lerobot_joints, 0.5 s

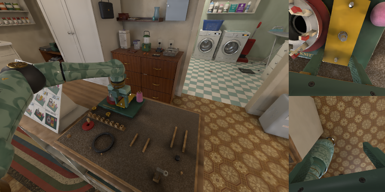R joints 145 76 -108 119 158 -132 93, 402 -363 232, -1 0 -100, 0 -100 0, 110. L joints 110 53 -105 87 124 -96 62, 569 343 63, 1 0 -100, 0 -100 0, 55. Torso joints 223. Base. Camera 197 36 470, 73 33 -60, 41 -91 0
{"right_j1.pos": 144.7, "right_j2.pos": 75.9, "right_j3.pos": -108.4, "right_j4.pos": 119.5, "right_j5.pos": 158.0, "right_j6.pos": -131.8, "right_j7.pos": 92.8, "right_grip.pos": 100, "left_j1.pos": 110.1, "left_j2.pos": 53.0, "left_j3.pos": -105.2, "left_j4.pos": 86.9, "left_j5.pos": 123.5, "left_j6.pos": -96.0, "left_j7.pos": 62.3, "left_grip.pos": 50, "t1.pos": 222.6, "forward.pos": 0.0, "left.pos": 0.0, "turn_left.pos": 0.0}

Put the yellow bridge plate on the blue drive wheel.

{"right_j1.pos": 144.7, "right_j2.pos": 75.9, "right_j3.pos": -108.4, "right_j4.pos": 119.5, "right_j5.pos": 158.0, "right_j6.pos": -131.8, "right_j7.pos": 92.8, "right_grip.pos": 100, "left_j1.pos": 110.0, "left_j2.pos": 52.9, "left_j3.pos": -105.1, "left_j4.pos": 86.7, "left_j5.pos": 123.4, "left_j6.pos": -95.9, "left_j7.pos": 62.1, "left_grip.pos": 64, "t1.pos": 222.6, "forward.pos": 0.1, "left.pos": -0.1, "turn_left.pos": 0.0}
